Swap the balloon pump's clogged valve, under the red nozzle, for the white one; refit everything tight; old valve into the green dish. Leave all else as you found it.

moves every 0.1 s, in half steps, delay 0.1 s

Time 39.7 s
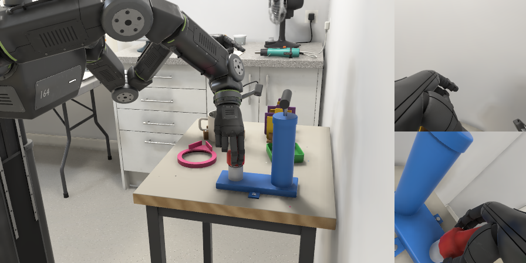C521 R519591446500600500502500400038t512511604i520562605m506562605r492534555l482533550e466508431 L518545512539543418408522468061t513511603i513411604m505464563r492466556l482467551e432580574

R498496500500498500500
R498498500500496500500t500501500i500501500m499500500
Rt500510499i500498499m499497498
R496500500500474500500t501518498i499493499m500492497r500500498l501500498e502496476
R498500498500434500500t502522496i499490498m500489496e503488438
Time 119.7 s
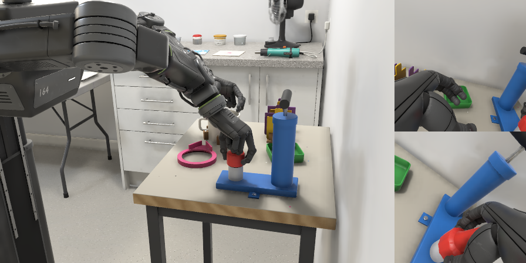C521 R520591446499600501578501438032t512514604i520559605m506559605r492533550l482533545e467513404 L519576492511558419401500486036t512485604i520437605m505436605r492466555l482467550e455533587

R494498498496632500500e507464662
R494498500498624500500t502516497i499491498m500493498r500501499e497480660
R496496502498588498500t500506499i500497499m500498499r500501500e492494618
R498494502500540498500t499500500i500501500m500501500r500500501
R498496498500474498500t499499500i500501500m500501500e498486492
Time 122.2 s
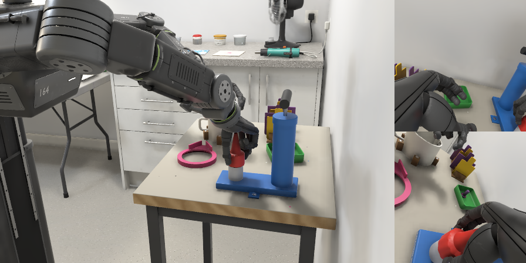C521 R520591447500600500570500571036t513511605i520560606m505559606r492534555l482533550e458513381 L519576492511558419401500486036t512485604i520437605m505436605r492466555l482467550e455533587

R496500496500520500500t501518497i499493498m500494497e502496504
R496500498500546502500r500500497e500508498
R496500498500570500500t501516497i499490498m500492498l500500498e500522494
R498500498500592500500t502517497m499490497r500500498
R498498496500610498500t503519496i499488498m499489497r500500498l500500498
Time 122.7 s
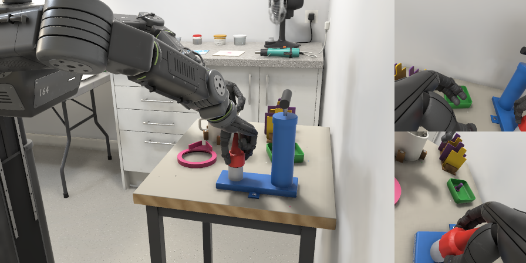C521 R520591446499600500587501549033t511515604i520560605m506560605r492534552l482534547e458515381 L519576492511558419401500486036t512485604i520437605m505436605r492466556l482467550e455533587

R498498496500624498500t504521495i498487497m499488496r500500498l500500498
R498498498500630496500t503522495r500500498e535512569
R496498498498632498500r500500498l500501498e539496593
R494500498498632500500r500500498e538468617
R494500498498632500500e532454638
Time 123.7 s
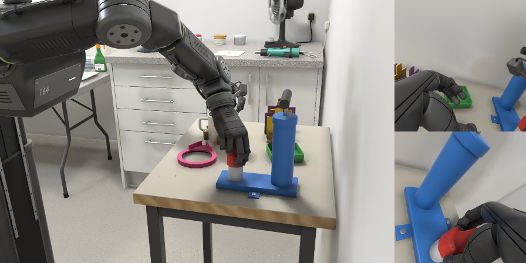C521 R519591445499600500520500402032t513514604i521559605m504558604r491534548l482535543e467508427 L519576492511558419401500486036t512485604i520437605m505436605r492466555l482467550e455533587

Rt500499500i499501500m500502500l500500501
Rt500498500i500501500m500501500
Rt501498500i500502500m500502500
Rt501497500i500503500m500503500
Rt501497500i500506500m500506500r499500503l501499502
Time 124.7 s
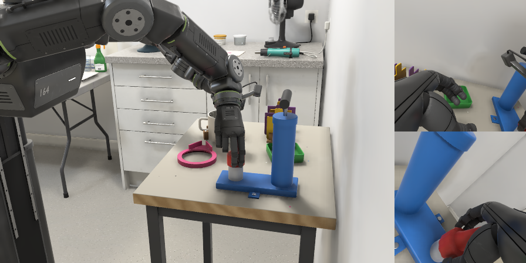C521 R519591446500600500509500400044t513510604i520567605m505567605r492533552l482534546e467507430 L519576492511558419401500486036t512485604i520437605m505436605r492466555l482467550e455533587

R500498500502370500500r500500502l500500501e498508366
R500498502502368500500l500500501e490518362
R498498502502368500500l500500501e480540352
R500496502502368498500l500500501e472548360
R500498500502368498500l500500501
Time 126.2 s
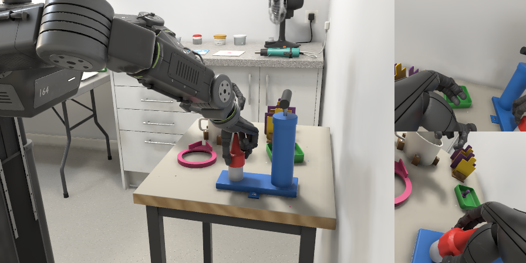C521 R520591447501600500569500572037t514512605i520562605m505562605r492534555l482533550e458512382 L519576492511558419401500486036t512485604i520437605m505436605r492466555l482467550e455533587

R498500498500504500500i500499500m500495500
Rt500505500i500498500m500499500
R496500498500506500500t500514498i499494498m500496498r500500498l501500499
R494502498500526502500t501522496i499490498m500492497l501500498e502498504
R496502498500552502500t501524495i498488497m499490497r500500497e500514496
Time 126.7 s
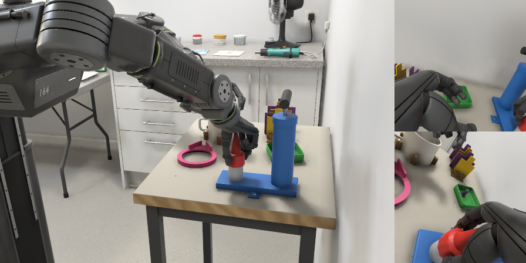C521 R520591447500600500572500570034t513513605i520559605m506560605r492534554l482533549e459511382 L519576492511558419401500486036t512485604i520437605m505436605r492466555l482467550e455533587

R496500498500574500500t502524494i498487497m499488496l500500498e502524496
R498500496500596498500r500500498l500500498
R498500496500614498500r500500498
R498500496500626498500t503522495r500500498l501500498
R498498496500630498500e535510573
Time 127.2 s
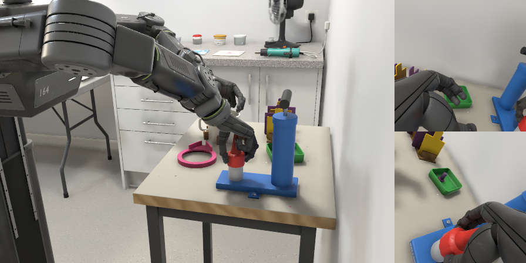C521 R520591446499600500597501523032t513515604i520560606m505560605r492534552l482533547e460515383 L519576492511558419401500486036t512485604i520437605m505436605r492466556l482467550e455533587

R496500496498630498500r500500498l500500498e540494599
R494500498498630500500e538468625
R494500498498632500500e530458640
R494498498498632500500t501523494r500501498l500501499e520462646
R492500498496632500500e508470654
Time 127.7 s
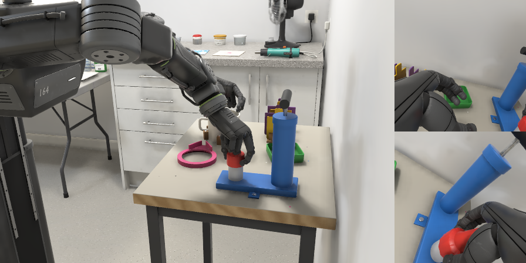C521 R520591446500600501568501426032t513514605i520559605m505559605r492534549l482533544e467511409 L519576492511558419401500486036t512485604i520437605m505436605r492466555l482467550e455533587

R492500498496628500500t501520495i499489497m500490497e497480660
R494498500498596500500t500509499i500495499m500496499r500500501e492492628
R496496502500552498500t499500500i500501500m500501500l500499501
R496498500500490498500t499500500i499502500m500502500r500499501e498494504
R498498498500434500500t500499500i499502500m500502500e503488444
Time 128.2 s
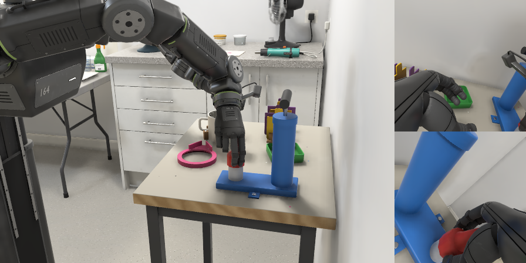C521 R520591446500600500504500400034t513513605i521560605m505560605r492534548l482534544e467508430 L519576492511558419401500486036t512485604i520437605m505436605r492466556l482467550e455533587

R498498498500398500500t500498500i500502500m500502500e504494398
R500498500502382500500t500497500i500505500m500505500e500504374
R500498502502376500500t499497500i500506500m500506500r500500503l500500501e494508376
R500498504502376500500t499499500e486522372
R498498504502376498500t499501500r500499503l500500503e478544364
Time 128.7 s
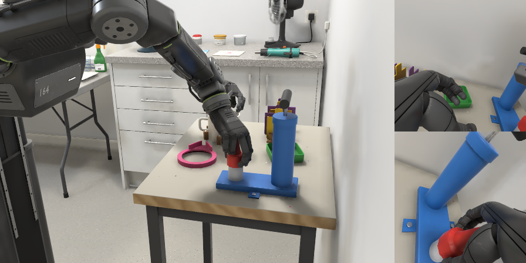C521 R520592445499600500564500423043t513509605i520565605m505565605r492533549l482533545e467506412 L519576492511558419401500486036t512485604i520437605m505436605r492466555l482467550e455533587

R500498502502376498500t500502500r500500502l500500503e472544374
R500496498502376498500t500502500
R500496498500376498500r499501503l501500503
R496498500502380498500
R496498500502386500500
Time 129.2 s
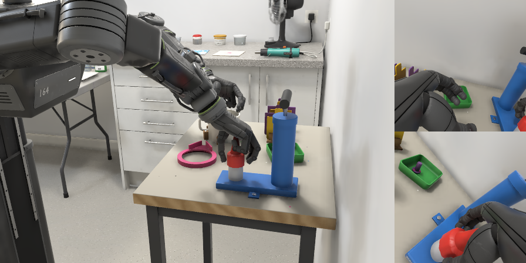C521 R520592446499600499599501513044t513511605i520567605m505567605r492533554l482533549e460511386 L519576492511558419401500486036t512485604i520437605m505436605r492466555l482467550e455533587

R500496500502408498500t500505500i500495500m500495500
R502494498504446496500
Rt500505500i500495500m500495500e498504494
Rt499500500i500494500m500495500e498516488
R500498498500502500500t499500500i500495500m500495500
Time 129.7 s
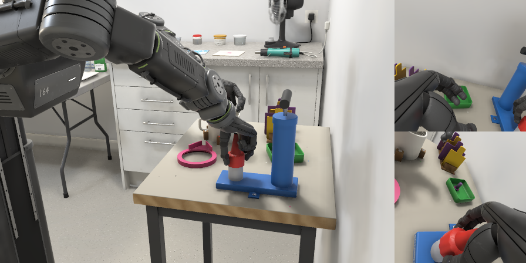C521 R520591447500600500581500558036t514513605i520562605m505562605r491534555l482533550e459509384 L519576492511558419401500486036t512485604i520437605m505436605r492466556l482467550e455533587

Ri500499500m500498500
R498500498t500510498i500497499m500498499l500500499
R496500498500502500500t500520496i499493498m500495498r500500498l500500498
R496500498500520500500t501526494i499489498m500491497e500522492
R496500498500558500500t501524494i499489497r500500497l501500498e502536492
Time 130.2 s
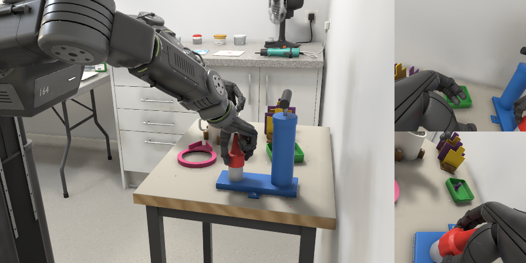C521 R520591446500600500582500557033t514514604i520560605m505560605r491534554l482533549e459511383 L519576492511558419401500486036t512485604i520437605m505436605r492466555l482467550e455533587

R498500498500592500500t502524494i499488497m499489497l501500498
R500498496500614498500i498488497r500500498
R498498496500620498500r500500498l500500498
R498498496500622498500e535508575
R496500498500620498500r500500498l500500498e535490593
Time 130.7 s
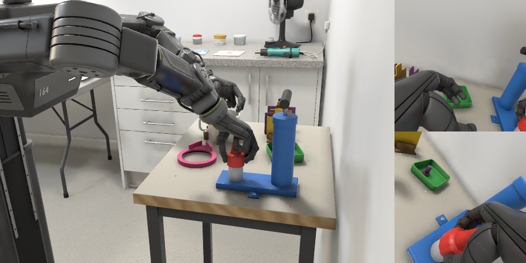C521 R520591446499600500600501490032t513515605i520560605m505560605r492533551l482533546e463517389 L519576492511558419401500486036t512485604i520437605m505436605r492466555l482467550e455533587

R496500498498620498500e534464619
R494498498498622500500r500501498l500501498e528458634
R494498496498622500500e520468632
R494498496498622500500e510474638
R492500496498622500500e502484646
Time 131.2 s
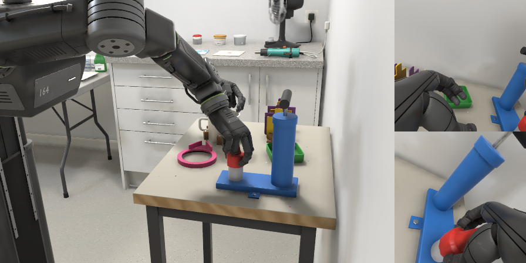C521 R520592446500600501554501416032t514515605i520560605m505560605r492534549l482534544e468510414 L519576492511558419401500486036t512485604i520437605m505436605r492466555l482467550e455533587

R494498500498602500500t500514498i499493499m500494499e494492634
R496496502500566498500t499502500i500499500m500500501
Rt499499500i500501500m500501500e497504546
Rt499499500i500501500m500501500
Rt500498500i500502500m500502499
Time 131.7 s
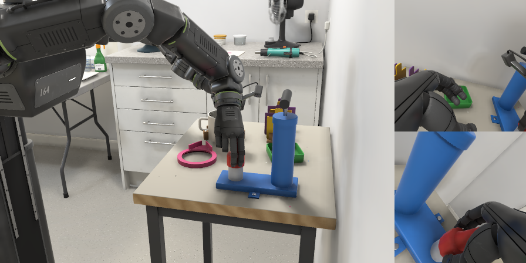C521 R519591446500600500501500400035t514513605i520561606m505561606r492534548l482534544e467508431 L519576492511558419401500486036t512485604i520437605m505436605r492466556l482467550e455533587

Rt500498500i500503500m500503500
Rt500496500i499507500m500506500r500500502l500499502
Rt499498500i499505500m500505500r500500503l500499503
R498498496500500500500t499500500r500499503
R498498496500484500500r500498503l501499503
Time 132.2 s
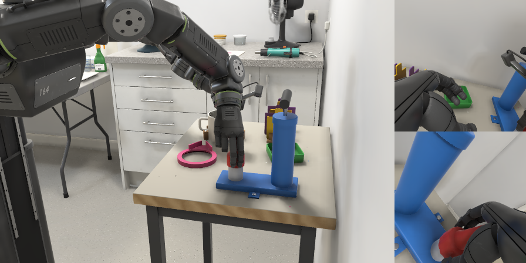C521 R519591446500600500501500400045t513509605i520567606m505567606r492534550l482533545e466508432 L519576492511558419401500486036t512485604i520437605m505436605r492466556l482467550e455533587

R498500496500444500500r500499503e503488454
R498500498500404500500r500500502l501499502e505488410
R500498498500378500500e504502372
R500496500502370500500r500501501l500500501e496508364
R500496502502368500500e488522360
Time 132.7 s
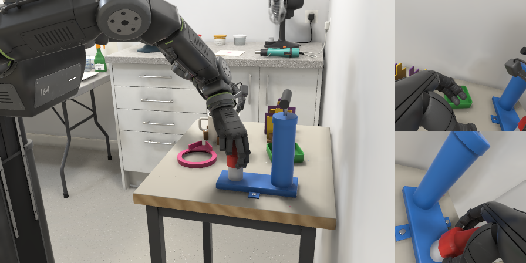C521 R520592445499600499553500415045t513510605i519568606m505568605r492533554l482532549e467506414 L519576492511558419401500486036t512485604i520437605m505436605r492466556l482467550e455533587

R500498504502368500500r500501501e478542354
R500498502502368498500l500500501e470546362
R500498498502384498500t500504500i500496500m501495500r500500501
R498498496502424496500t500505500i500495500
Ri500495500m500495500
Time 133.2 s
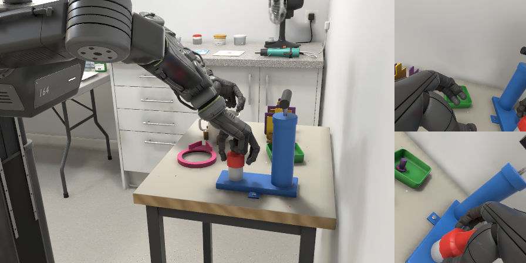C521 R520591446499600499600501492041t513512605i520566606m505566605r492534555l482532550e462512389 L519576492511558419401500486036t512485604i520437605m505436605r492466556l482467550e455533587

R498500498502492500500t499500500i500494500m500495500
Ri500494500m500495500
Ri500494500m500495500
R498500498500502500500t500511498i500495498m500496498r500500499
R496500498500504500500t502526494i499490497m499491496r500500498l500501498
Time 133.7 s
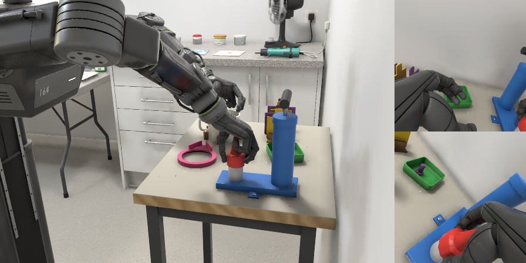C521 R520591446500600500600500500036t513511605i520559606m505560606r492534555l482532550e462512388 L519576492511558419401500486036t512485604i520437605m505436605r492466556l482467550e455533587

R496500498500518500500t503537487i498484494m499485493r500500497l501500498
R496498498500552500500t503536487i498483495l501500498
R498498496500584500500t503536487i498481494m500483493r500500498l501500498
R496498496500606500500r500500498e529512576
R496498496498608500500r500500498l500500498e527494594
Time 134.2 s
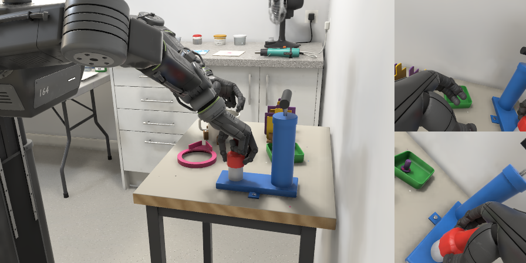C521 R520592446499600501595501468032t513515605i521559605m506559605r492533552l483533547e465514395 L519576492511558419401500486036t512485604i520437605m505436605r492466555l482467550e455533587

R494498498498600500500r500500498l500500498e522478602
R494498498498586498500
R494496496498574498500t508536486m498482493r500500498l500501498e509490574
R494496496498558500500e505492562
R494496496500536500500t513535487m498481493r500501498
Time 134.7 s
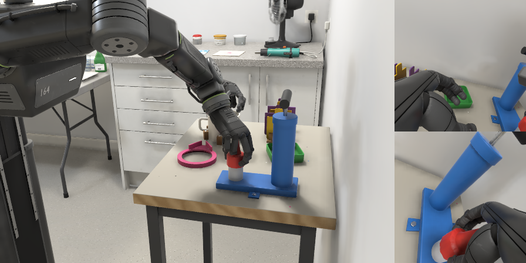C521 R520592446500600500554500416031t507516604i522558605m506560605r492533549l482533544e468511413 L519576492511558419401500486036t512485604i520437605m505436605r492466556l482467550e455533587

hold
hold
Rt515535486i495482494r499501499l500501499
hold
R496498498500500500500
Rt516536486i495481494r500501499
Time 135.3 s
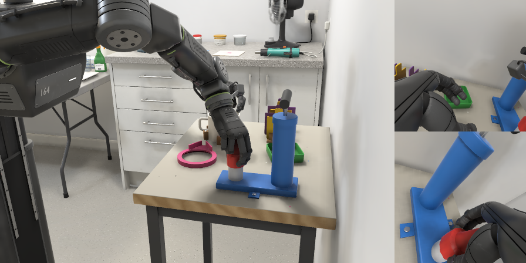C521 R520592446500600500545500411031t508516604i522558605m506560605r491535547l482535543e468510415 L519576492511558419401500486036t512485604i520437605m505436605r492466556l482467550e455533587

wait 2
Rt516535487r500501500
Rt509517496i497491497m499491497
R496498496500500500500t500499500i500501500m500499500r500499500
Rm500501500r500499500
R494498496500498502500t501499500i500502500m500502500
Rt501499500i500502500m500502500
R498496498500496500500t500498500i500503500m500503500
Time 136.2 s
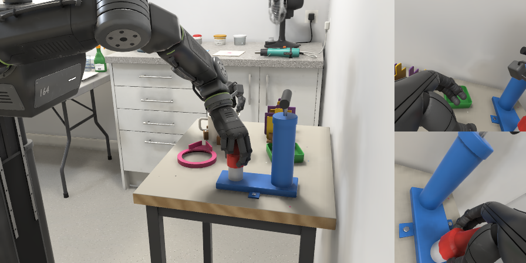C521 R520592446500600500546500411036t508513604i522561606m506562605r492535547l482535543e468510415 L519576492511558419401500486036t512485604i520437605m505436605r492466556l482467550e455533587

R498484498t502493500i499508500m500508500r500499502l500498502
R498466498t503490500i498512500m500513500r500499505l500498504
R498434498t503488500i498515500m500517500r500499504l500499504e488452500
R496406496t502490500i499512500e480430500
R490396488506496494500t502494500m499505500r500501503e470414480
